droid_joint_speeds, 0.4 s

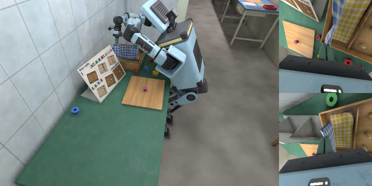R joints 132 11 -95 61 120 -79 42, 602 10 212, -6 38 -92, 12 -91 -39, 2. L joints 144 -2 -100 85 116 -104 91, 431 -12 212, -5 37 -93, 13 -92 -37, 2. Torso joints 373. Base. Camera -62 1256 912, 23 -69 -68, -94 -35 3

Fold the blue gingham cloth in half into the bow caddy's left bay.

[-0.12, -0.12, -0.01, -0.17, -0.06, 0.06, -0.06, 1.00, -0.11, 0.08, -0.08, 0.07, -0.12, 0.09, -0.02, 1.00, 0.000, 0.000, 0.000, 0.000]
